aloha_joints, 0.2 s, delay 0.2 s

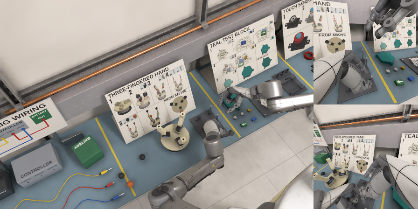R joints 22 63 -51 124 27 -35 89, 557 -181 195, 1 65 -76, 100 -1 0, 17, tips 15 27 134, 16 74 135, 7 47 80, -11 44 71. L joints 45 22 -88 93 -4 -41 122, 526 -157 62, -9 -60 -79, -99 14 1, 10, tips 16 -32 133, 17 -69 135, 7 -47 80, -11 -43 71. Torso joints 874. Camera 130 446 1407, 44 -27 -85, -59 -81 -5
[0.781, 0.376, -1.541, 1.617, -0.063, -0.722, 2.121, 0.09, 0.016, -0.032, 0.133, 0.017, -0.069, 0.135, 0.007, -0.047, 0.080, -0.011, -0.043, 0.071, 0.377, 1.098, -0.885, 2.165, 0.478, -0.606, 1.550, 0.17, 0.015, 0.027, 0.134, 0.016, 0.074, 0.135, 0.007, 0.047, 0.080, -0.011, 0.044, 0.071, 0.874]

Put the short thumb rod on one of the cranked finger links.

[0.767, 0.334, -1.540, 1.564, -0.081, -0.711, 2.124, 0.00, 0.016, -0.032, 0.135, 0.016, -0.069, 0.135, 0.006, -0.047, 0.080, -0.011, -0.042, 0.071, 0.377, 1.098, -0.885, 2.166, 0.479, -0.607, 1.551, 0.17, 0.015, 0.027, 0.134, 0.016, 0.075, 0.135, 0.007, 0.047, 0.080, -0.011, 0.044, 0.071, 0.873]
